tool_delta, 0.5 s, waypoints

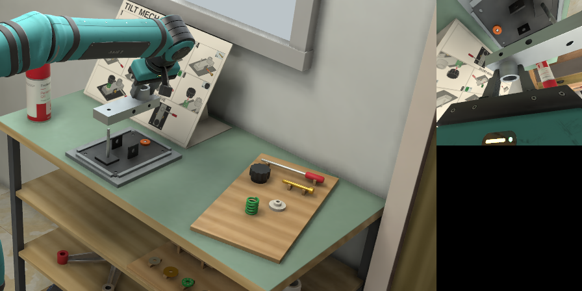R -113 789 1649, -30 84 46, -83 1 -55, 36. Camera 962, 5 49 87, 100 -10 0

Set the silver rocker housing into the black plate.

R526500541498500501464
